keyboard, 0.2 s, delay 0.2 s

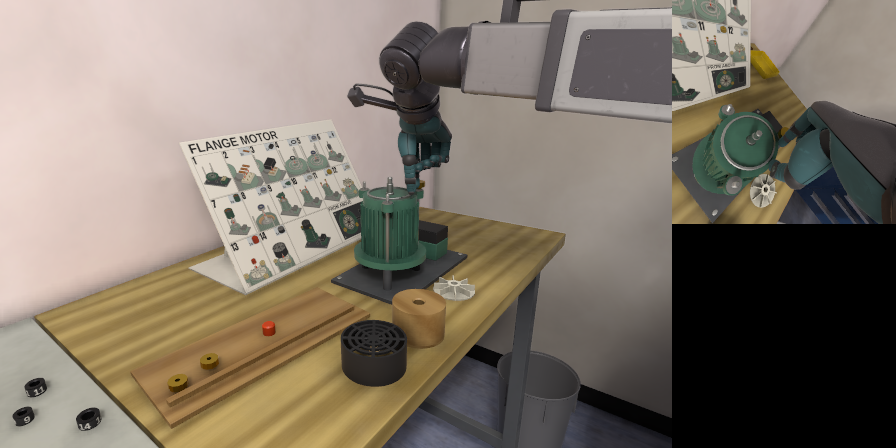R 130 186 734, -1 100 -3, 39 3 92, 9, tips 15 25 122, 16 63 122, 7 36 87, -8 32 78, -18 32 70. Base. Camera 1194, -1 33 94, 100 4 0

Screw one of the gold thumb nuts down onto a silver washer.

> a3 w4 z6 index 0 3 0
